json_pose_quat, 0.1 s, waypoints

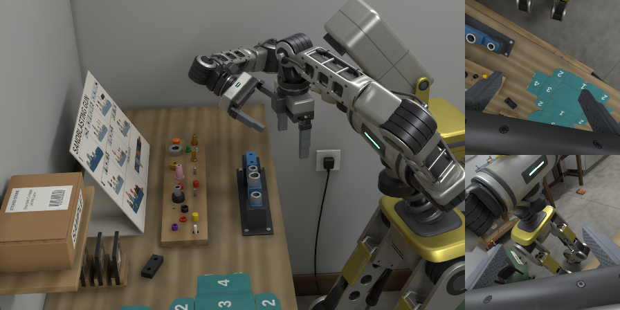R 286 -214 264, -65 65 -39, 74 65 -15, 110. L 337 52 355, 0 0 -100, 0 100 0, 110. Camera 891 1368 1244, -25 -80 -55, -95 32 -3
{"right": {"position": [0.286, -0.214, 0.264], "rotation": [0.523, -0.381, -0.743, -0.170], "gripper": 0.110}, "left": {"position": [0.337, 0.052, 0.355], "rotation": [0.000, 0.000, 1.000, 0.000], "gripper": 0.110}}

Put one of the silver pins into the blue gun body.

{"right": {"position": [0.331, -0.239, 0.214], "rotation": [0.325, -0.434, -0.830, -0.129]}}
